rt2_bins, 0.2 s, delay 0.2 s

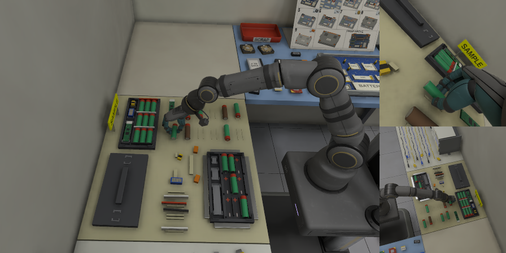R 593 -122 820, 0 0 -100, 100 -5 0, 14, tips 13 26 104, 20 52 105, 6 52 106. Base. Camera 566 480 1558, -3 -64 -76, -100 0 4

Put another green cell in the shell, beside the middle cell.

0 106 154 135 128 128 128 254 128 128 128 128 128 128 128 128 128 128 128 128
